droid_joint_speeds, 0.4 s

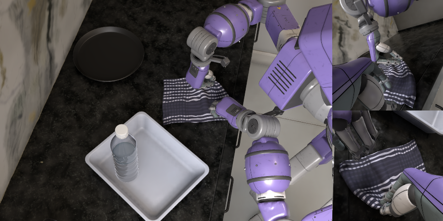R joints -36 58 70 134 81 -100 6, 190 -426 44, -64 -8 -77, 76 9 -64, 0, tips 15 36 126, 23 50 126, 4 50 126, -13 47 121. L joints 94 -7 -89 115 39 -61 49, 222 -288 52, -13 -26 -96, -23 95 -23, 28, tips 15 -25 124, 21 -68 125, 4 -68 125, -13 -69 122. Torso joints 349. Camera 793 238 1259, -29 -45 -85, -85 52 2

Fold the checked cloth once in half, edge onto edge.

[-0.16, -0.17, 0.25, 0.07, 0.15, -0.08, 0.45, 1.00, 0.000, 0.000, 0.000, 0.000, 0.000, 0.000, 0.000, 0.000, 0.000, 0.000, 0.000, 0.000, 0.00, 0.00, 0.00, 0.00, 0.00, 0.00, 0.00, 0.71, 0.000, 0.000, 0.000, 0.000, 0.000, 0.000, 0.000, 0.000, 0.000, 0.000, 0.000, 0.000, 0.001]
